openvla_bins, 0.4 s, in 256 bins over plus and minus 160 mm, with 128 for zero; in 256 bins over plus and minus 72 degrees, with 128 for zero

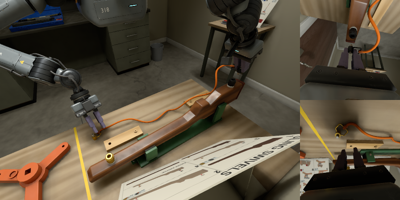R -203 109 561, 43 88 19, 72 -46 52, 23. L 343 -125 526, 47 45 76, -50 -57 65, 15. Camera 528, -5 -73 -68

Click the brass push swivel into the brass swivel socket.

126 131 131 133 96 145 63 128 128 128 128 128 128 0
